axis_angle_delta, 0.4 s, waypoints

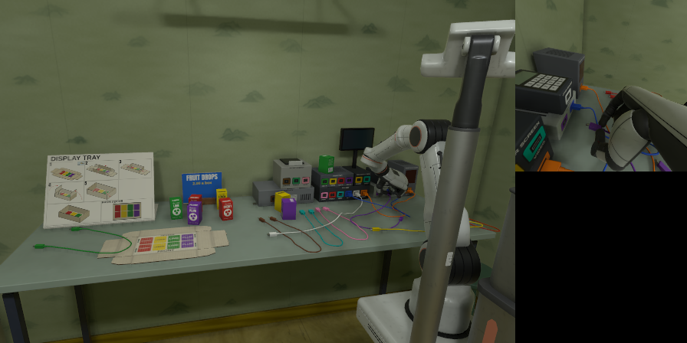R 699 -256 872, 40 -13 -91, -21 -98 5, 0, tips 25 51 154, 26 79 157, 9 64 89, -14 61 79, -31 59 72. Base. Camera -563 670 1391, 94 -21 -27, -21 -98 1

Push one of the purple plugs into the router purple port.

position: 2.3 -1.8 -2.1; rotation: -0.71 -0.01 0.70 11.0; thumb: 0.3 2.4 -1.3; index: 0.5 -2.3 -1.5; middle: 0.0 0.0 0.0; ring: 0.0 0.0 0.0; little: 0.0 0.0 0.0
base: 0.0 0.0 0.0
